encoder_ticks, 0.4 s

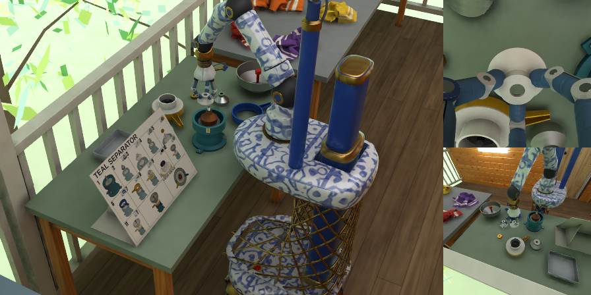R joints 14 41 -6 103 6 37 -134, 501 -150 845, -1 -1 -100, -36 93 0, 29, tips 0 -22 146, 19 11 146, -20 12 146. Torso joints 543. Base. Camera -616 1555 2242, 40 -66 -64, -85 -52 1
2203,2512,1977,3220,2115,2471,524,29,0,-22,146,19,11,146,-20,12,146,543,0,0,2048

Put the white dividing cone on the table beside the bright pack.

2227,2615,1995,3182,2114,2397,517,14,0,-8,140,0,1,135,-1,1,136,543,0,0,2048
